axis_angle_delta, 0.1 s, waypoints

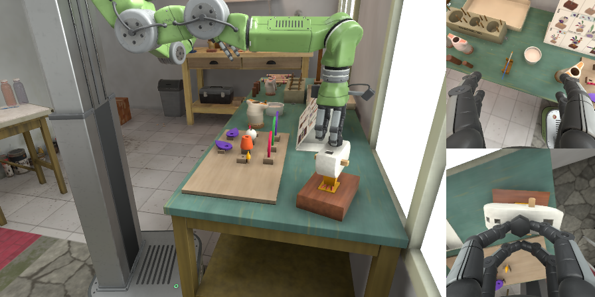R 646 -278 183, 0 0 -100, -48 -88 0, 24, tips 18 -20 146, 18 20 146, -18 6 141, -18 -5 141. L 409 550 300, 57 2 -82, 4 -100 0, 126, tips 18 74 147, 18 -74 147, -18 -74 147, -18 74 147. Base. Camera 399 -1003 490, -4 91 -41, 100 2 -4

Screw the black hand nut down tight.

right position: 0.3 0.5 0.0; rotation: 0.03 0.00 -1.00 19.5; gripper: 0.8; thumb: 0.0 2.2 -1.0; index: -0.2 -3.3 -1.7; middle: 0.0 -1.6 -0.9; ring: 0.0 1.5 -0.8
left position: 0.0 0.0 0.0; rotation: -0.83 -0.56 0.04 0.6
base: 0.0 0.0 0.0
